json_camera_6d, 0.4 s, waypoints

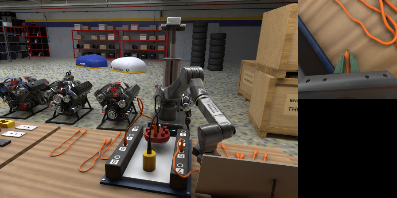R 253 310 896, 10 78 62, 69 39 -61, 15. Base. Camera 577, 1 -96 -29
{"arm": {"position": [0.253, 0.310, 0.896], "rotation": [0.714, -0.491, 0.498, 0.692, 0.391, -0.607], "gripper": 0.015}, "base": [0.000, 0.000, 0.000]}

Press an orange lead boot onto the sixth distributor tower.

{"arm": {"position": [0.241, 0.177, 0.944], "rotation": [0.503, -0.499, 0.706, 0.834, 0.065, -0.548], "gripper": 0.000}, "base": [0.000, 0.000, 0.000]}
